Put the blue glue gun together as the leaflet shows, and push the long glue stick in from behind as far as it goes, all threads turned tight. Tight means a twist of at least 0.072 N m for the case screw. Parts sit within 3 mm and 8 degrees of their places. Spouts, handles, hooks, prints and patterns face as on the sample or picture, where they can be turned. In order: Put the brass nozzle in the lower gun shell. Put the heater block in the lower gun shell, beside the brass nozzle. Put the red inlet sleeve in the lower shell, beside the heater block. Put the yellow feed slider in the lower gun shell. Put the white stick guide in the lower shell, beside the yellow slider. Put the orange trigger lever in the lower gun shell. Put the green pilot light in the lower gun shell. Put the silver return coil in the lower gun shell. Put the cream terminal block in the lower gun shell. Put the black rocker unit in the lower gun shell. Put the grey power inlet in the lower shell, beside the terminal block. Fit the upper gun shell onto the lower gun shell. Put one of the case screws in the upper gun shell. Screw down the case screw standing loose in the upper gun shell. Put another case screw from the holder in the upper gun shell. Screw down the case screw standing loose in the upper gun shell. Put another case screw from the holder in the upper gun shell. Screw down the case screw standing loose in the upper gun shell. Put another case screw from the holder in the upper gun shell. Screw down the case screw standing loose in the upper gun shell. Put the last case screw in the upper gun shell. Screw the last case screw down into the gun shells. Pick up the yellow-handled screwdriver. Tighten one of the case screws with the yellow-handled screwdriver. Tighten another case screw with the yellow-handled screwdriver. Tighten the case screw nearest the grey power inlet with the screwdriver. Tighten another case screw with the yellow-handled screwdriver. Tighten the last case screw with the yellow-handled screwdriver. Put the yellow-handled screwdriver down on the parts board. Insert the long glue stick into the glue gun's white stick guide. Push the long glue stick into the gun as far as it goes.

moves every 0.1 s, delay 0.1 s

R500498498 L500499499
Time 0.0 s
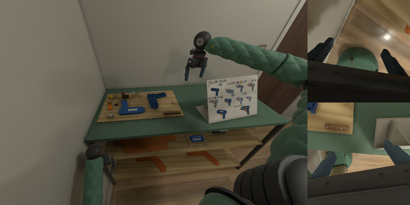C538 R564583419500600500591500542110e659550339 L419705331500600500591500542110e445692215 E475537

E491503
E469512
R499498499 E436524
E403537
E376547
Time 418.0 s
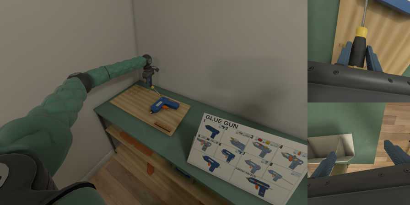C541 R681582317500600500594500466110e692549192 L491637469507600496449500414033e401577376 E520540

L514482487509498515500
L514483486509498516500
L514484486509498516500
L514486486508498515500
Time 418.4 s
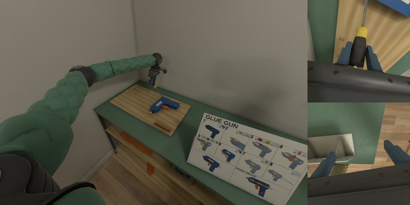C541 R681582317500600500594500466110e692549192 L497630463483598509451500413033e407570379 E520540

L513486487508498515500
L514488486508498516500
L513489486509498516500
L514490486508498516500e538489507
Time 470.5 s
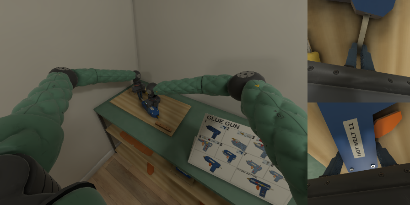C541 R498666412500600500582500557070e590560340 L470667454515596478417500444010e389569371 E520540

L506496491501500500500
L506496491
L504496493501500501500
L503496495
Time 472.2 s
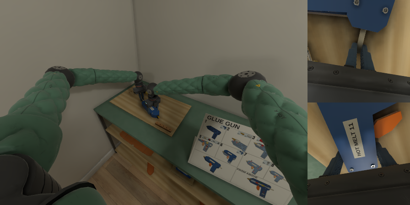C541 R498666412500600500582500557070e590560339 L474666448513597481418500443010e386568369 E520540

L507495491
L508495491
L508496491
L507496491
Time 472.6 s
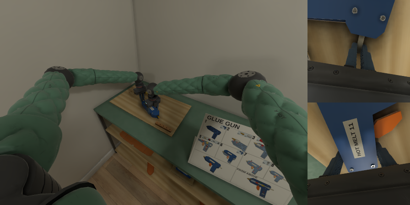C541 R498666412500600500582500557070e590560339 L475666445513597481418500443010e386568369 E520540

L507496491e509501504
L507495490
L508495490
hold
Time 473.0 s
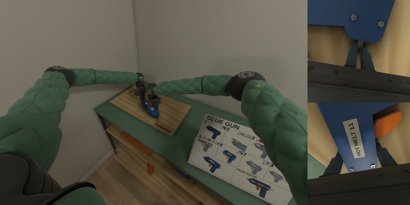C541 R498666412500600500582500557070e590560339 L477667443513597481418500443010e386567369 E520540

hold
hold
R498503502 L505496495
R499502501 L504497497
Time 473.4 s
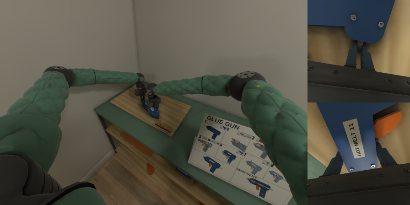C541 R499666411501600499582500557070e590560339 L477667443512598482418500443010e385567369 E520540

R499500501 L502498499
R499499500 L501498500499500499512
L500498500
R499498499
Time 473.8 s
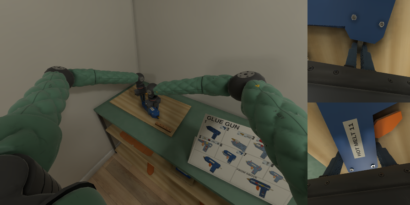C541 R498666411501600499582500557070e590560339 L477667443513597481417500444010e386568369 E520540

L500498499
R500499499501500501515
hold
hold
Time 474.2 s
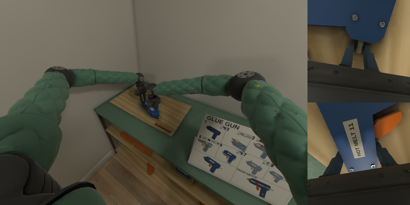C541 R498666411501600500582500557070e590560339 L477667443514597480418500443022e386568369 E520540

hold
L500497499
L498492501
R500497498500500500500 L496485504500500500505
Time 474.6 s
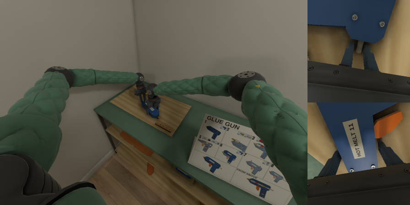C541 R498667411500600500582500557085e590560339 L477667443513597480418500443022e386568369 E520540

R500489498 L495479508
R500480499 L493477511500500500521
R501470499 L489473515e509495505
R501463499e497485499 L487470518500500500507e511492506
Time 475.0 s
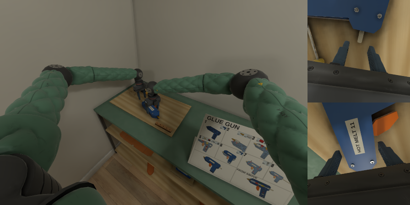C541 R498661411500600500582500557085e591558339 L474659448514597480418500443043e385566369 E520540

R501459499 L490474515e511498506
R500460498 L493482511e511502505
R500468498 L496491505e511505505
R500475499 Le511504505
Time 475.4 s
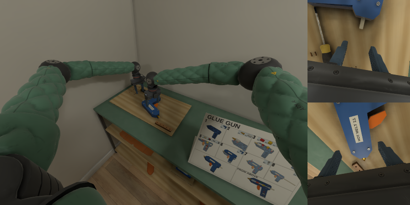C541 R498644411500600500582500557085e594547338 L469648454514597480417500444050e385561369 E520540

R501488498
R501495499
hold
hold
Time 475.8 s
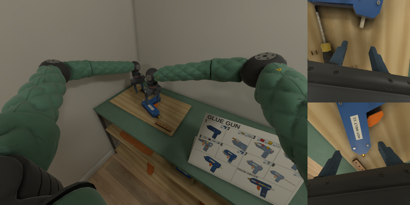C541 R498639411500600500582500557085e594543338 L469648454514597480417500444050e385560369 E520540

hold
hold
hold
hold
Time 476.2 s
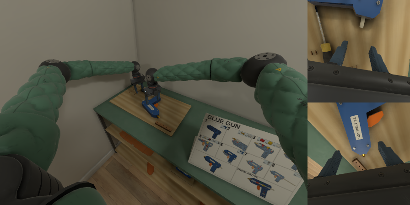C541 R498639411500600500582500557085e594543338 L469648454514597480417500444050e385560369 E520540

hold
hold
hold
hold
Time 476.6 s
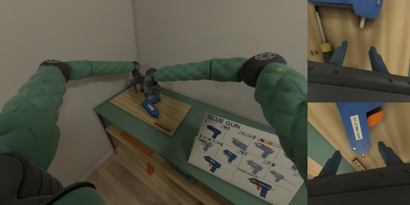C541 R498639411500600500582500557085e594543338 L469648454514597480417500443050e385560369 E520540

done
